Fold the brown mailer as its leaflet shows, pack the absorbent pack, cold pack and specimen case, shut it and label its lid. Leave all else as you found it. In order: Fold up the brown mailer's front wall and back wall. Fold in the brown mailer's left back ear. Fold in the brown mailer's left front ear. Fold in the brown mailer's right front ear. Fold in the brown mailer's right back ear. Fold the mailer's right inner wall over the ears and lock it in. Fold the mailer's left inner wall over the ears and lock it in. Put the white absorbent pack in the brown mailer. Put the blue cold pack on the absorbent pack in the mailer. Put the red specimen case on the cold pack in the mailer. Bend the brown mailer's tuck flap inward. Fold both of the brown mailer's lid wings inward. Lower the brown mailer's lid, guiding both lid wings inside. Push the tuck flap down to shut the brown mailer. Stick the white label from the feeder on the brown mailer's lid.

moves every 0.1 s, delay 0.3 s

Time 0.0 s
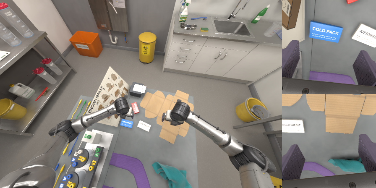C561 R549663289500600500598500478094e612622237 L473678303500600500598500478094e400637267

hold
B500496499
B500485498
B500470495
B500456493
B500446491
B501440490
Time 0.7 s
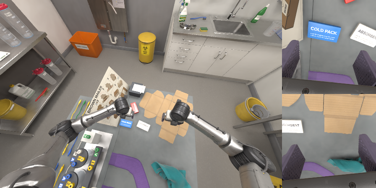C561 R549663289500600500598500478094e613622237 L473678303500600500598500478094e400637267

B502439490
B502441491
B502447492
B502457493
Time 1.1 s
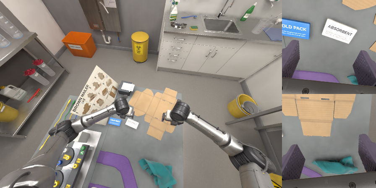C561 R550663289500600500598500478094e612622237 L473678303500600500598500478094e400637267

B501471495
B500486497
hold
hold
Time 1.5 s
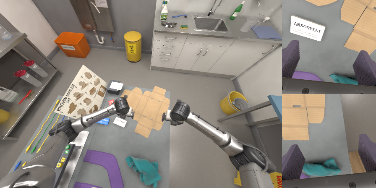C561 R550663289500600500598500478094e612622237 L474678303500600500598500478094e400638267

hold
hold
hold
hold
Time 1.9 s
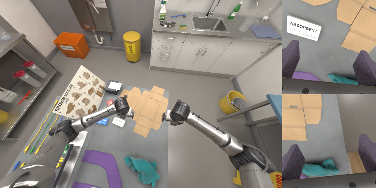C561 R549663289500600500598500478094e613622237 L473678303500600500598500478094e400637267

R503499503500492498462 L503496504499501497460
R506498505501482496500 L507491508498502493460
R510496510501471494500 L511485514497503488460
R512495512502463492500 L514483516497503485500
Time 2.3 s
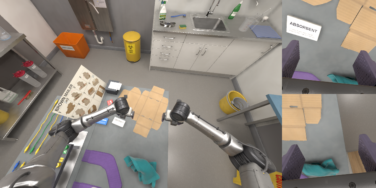C561 R550663289501600500598499482094e613621237 L474678304502600499598498478094e400637268

R513494513503459491500 L515483518496504484460
R513495513503459491500 L515484518496504484460
R512496514504459492500 L515486518495504483460
R512497515505459493500 L515489518495504483460
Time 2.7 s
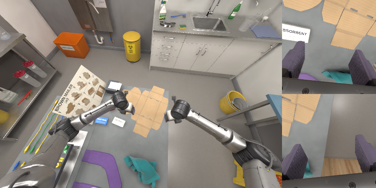C561 R555661294511599506594488531074e615615241 L479671310521598494594478474068e401636270

R512498514507459494500e513482497 L515492517495504484460
R511499514508459495500e515482494 L515493517495504484460
R511500514508458496500 L515495517494504484500
R510501514508458497500 L514498517494504484500
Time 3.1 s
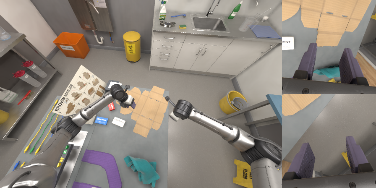C561 R560660300513597521558475577056e619608241 L486666318543589485584454471032e404636272

R509502514509459499500 L514500517494504484500
R509502514510459500500 L513502517494504485500
R508503513509459502500 L512502514495503488500
R508504511508460503500 L508501510497502491500
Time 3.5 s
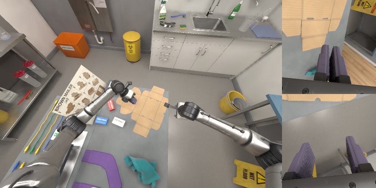C561 R564660306499593537503463593056e625602237 L492665325561575474569434471000e411637274

R507505510508462504500e508483497 L504501505
R506505509507465504500e505483502
R506504509506468504500 L500500500500500500500
R506505507505470505500
